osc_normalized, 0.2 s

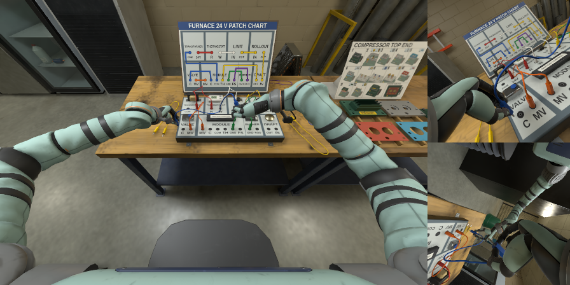R 499 -76 247, 72 51 -47, -57 82 1, 3, tips 16 28 90, 17 48 91, 6 38 53. L 570 172 112, 15 -30 -94, -99 0 -16, 3, tips 13 -29 104, 20 -47 105, 5 -43 105. Base. Head 0 49. Camera 119 0 573, 58 0 -81, 0 -100 0

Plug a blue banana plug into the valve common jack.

[0.001, -0.005, -0.060, 0.000, 0.000, 0.000, 1.00, 0.000, 0.000, 0.000, 0.000, 0.000, 0.000, 0.000, 0.000, 0.000, 0.000, -0.002, -0.032, 0.000, 0.000, 0.000, 1.00, 0.000, 0.000, 0.000, 0.000, 0.000, 0.000, 0.000, 0.000, 0.000, 0.000, 0.000, 0.000, 0.000, 0.000]
